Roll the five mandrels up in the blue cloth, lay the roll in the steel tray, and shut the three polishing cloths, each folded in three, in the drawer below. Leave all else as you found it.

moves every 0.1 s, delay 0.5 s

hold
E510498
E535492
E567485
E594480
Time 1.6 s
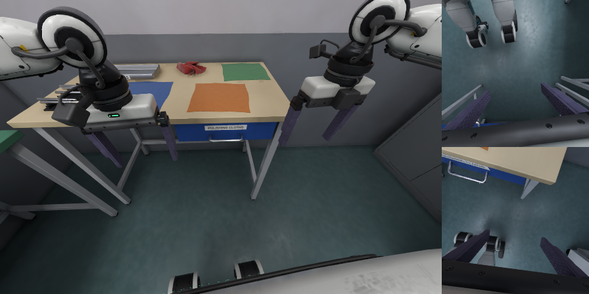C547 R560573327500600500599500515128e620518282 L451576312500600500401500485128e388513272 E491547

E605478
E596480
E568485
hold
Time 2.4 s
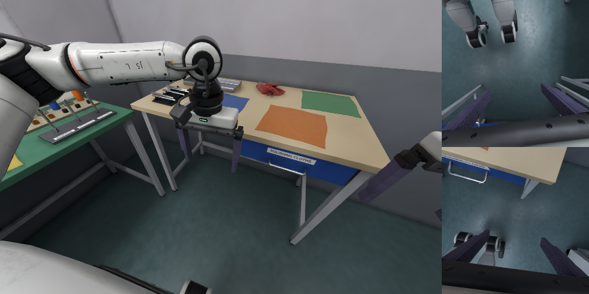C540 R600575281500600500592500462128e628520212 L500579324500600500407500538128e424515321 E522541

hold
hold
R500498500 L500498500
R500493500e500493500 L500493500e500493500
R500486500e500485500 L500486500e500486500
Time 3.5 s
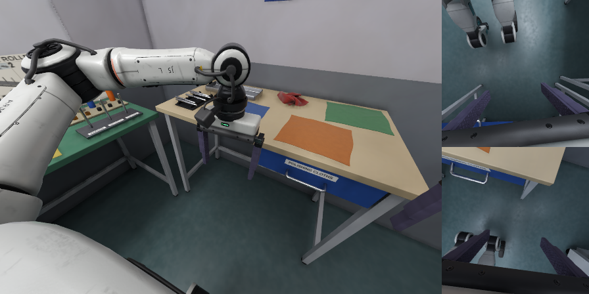C539 R603575275500600500590500457128e627519205 L504578323500600500410500543128e429514325 E525540

R500478500e500478500 L500478500e500478500
R500478500e500478500 L500477500e500478500
R500479500e500478500 L500479500e500478500
R500478500e500478500 L500478500e500478500
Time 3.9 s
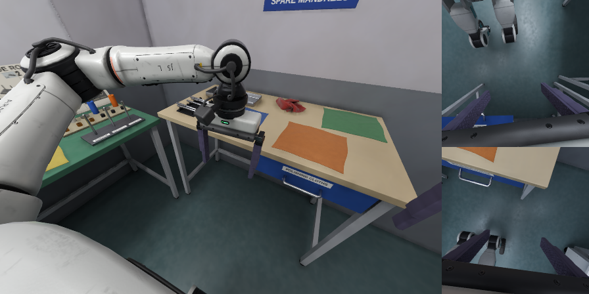C539 R603574275500600500590500457128e627520205 L504577324500600500410500543128e429515325 E525540

R500479500e500478500 L500479500e500479500
R500482500e500480500 L500482500e500480500
R500487500e500482499 L500487500e500482501
R500493500 L500493500
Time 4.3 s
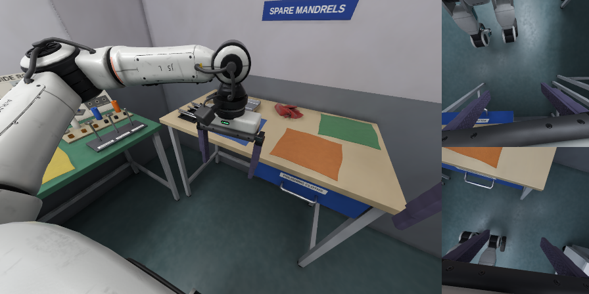C539 R603574275500600500590500457128e627519205 L505577324500600500410500543128e429514325 E525540

hold
hold
hold
hold
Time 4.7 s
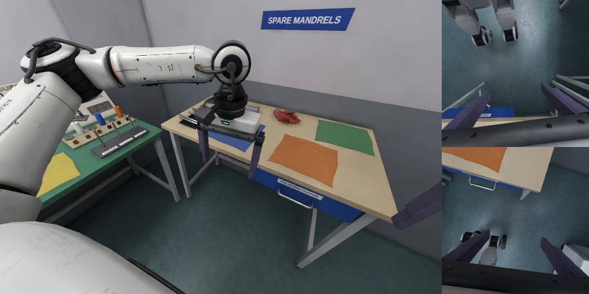C539 R603575275500600500590500457128e627520205 L505579324500600500410500543128e430515325 E525540

L500499500
B500500503
B502500510
B504500519
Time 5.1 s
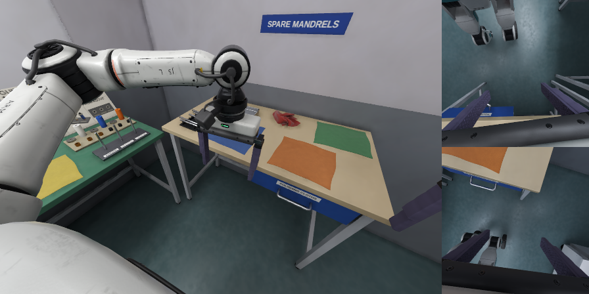C539 R603576275500600500590500457128e627520205 L504579323500600500410500543128e429516325 E525540

B505500529
R500500501 B507500538
L499500500 B508500547
B510501555
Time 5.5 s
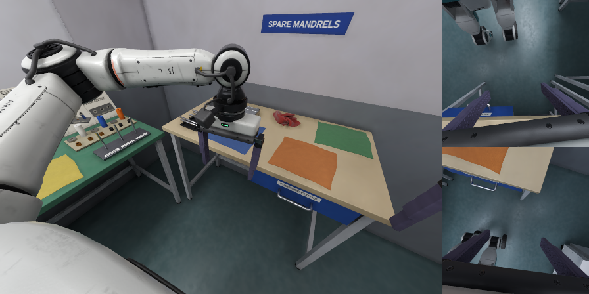C539 R603575275500600500590500457128e627520205 L504579324500600500410500543128e429516325 E525540

R499500501 L499500500 B511501561
B512501566
B512501571
B513501575
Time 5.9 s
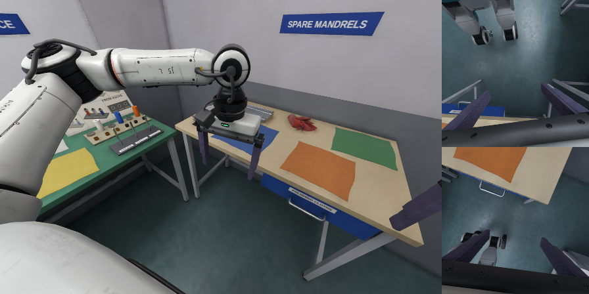C539 R603575275500600500590500457128e627520205 L504579324500600500410500543128e429516325 E525540

B514501578
B514501579
B514501579
B514501578
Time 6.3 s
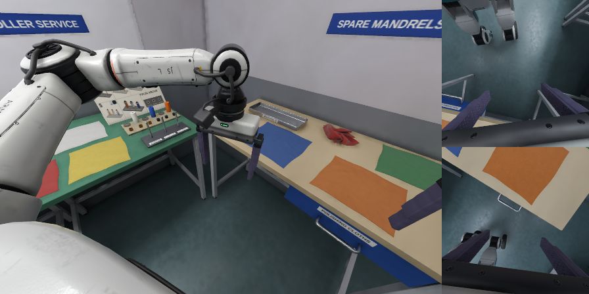C539 R603575275500600500590500457128e626520201 L504579323500600500410500543128e432516326 E525540

B513501575
B512501572
B512500567
B511500561
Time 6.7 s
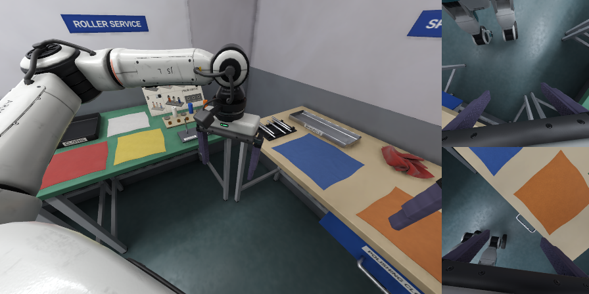C539 R603575275500600500590500457128e627520205 L504579323500600500410500543128e429516325 E525540

B510501554
B508501547
B507500539
R501500499 B505500530
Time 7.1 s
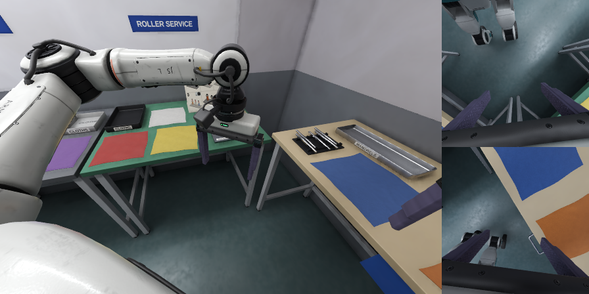C539 R603575275500600500590500457128e627520205 L504579323500600500410500543128e429516325 E525540

B504500520
L501500500 B502500510
R500500499 B503500503
B509500500
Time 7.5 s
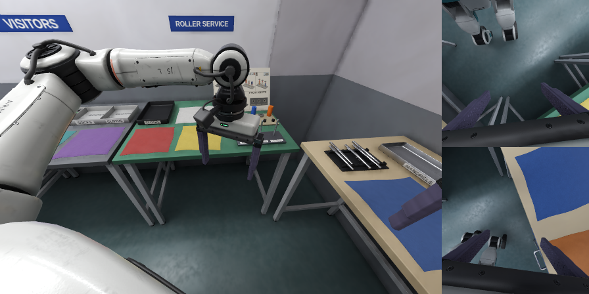C540 R603575275500600500590500457128e627520203 L504579323500600500410500543128e430516325 E525540

B520500499
B531500500
B540500500
B548500500
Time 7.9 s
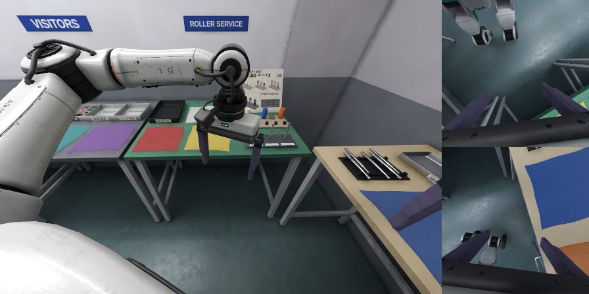C539 R603575275500600500590500457128e627520205 L504579324500600500410500543128e429516325 E525540

B555500501
B560500501
B563500500
B565500500
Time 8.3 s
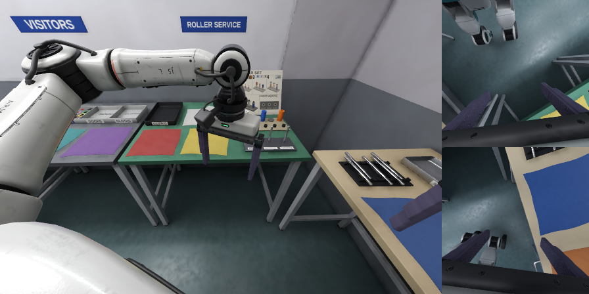C539 R603575275500600501590500457128e626520202 L504579324500600500410500543128e428516323 E525540

B566500501
R500500500 B564500501
B561500500
B556500500
